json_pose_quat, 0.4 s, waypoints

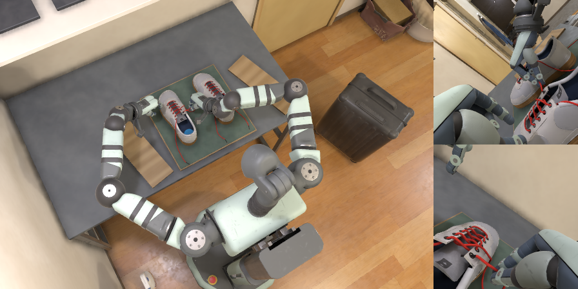R 557 -48 870, 14 31 -94, 99 -5 13, 0, tips 11 36 105, 14 43 105, 6 37 56, -8 35 50. L 587 89 931, 5 -29 -96, -26 92 -29, 9, tips 13 -24 104, 13 -54 106, 5 -37 63, -8 -34 56. Base. Camera -30 280 2260, 27 -23 -94, -51 -86 6
{"right": {"position": [0.557, -0.048, 0.870], "rotation": [0.060, -0.707, -0.686, -0.160], "gripper": 0.000, "thumb": [0.011, 0.036, 0.105], "index": [0.014, 0.043, 0.105], "middle": [0.006, 0.037, 0.056], "ring": [-0.008, 0.035, 0.050]}, "left": {"position": [0.587, 0.089, 0.931], "rotation": [0.003, -0.132, 0.980, -0.148], "gripper": 0.009, "thumb": [0.013, -0.024, 0.104], "index": [0.013, -0.054, 0.106], "middle": [0.005, -0.037, 0.063], "ring": [-0.008, -0.034, 0.056]}, "base": [0.000, 0.000, 0.000]}

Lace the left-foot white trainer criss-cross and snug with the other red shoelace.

{"right": {"position": [0.557, -0.036, 0.872], "rotation": [0.069, -0.698, -0.692, -0.169], "thumb": [0.013, 0.046, 0.103], "index": [0.016, 0.033, 0.102]}, "left": {"gripper": 0.008, "thumb": [0.013, -0.025, 0.105], "index": [0.013, -0.055, 0.106], "middle": [0.005, -0.037, 0.062]}}
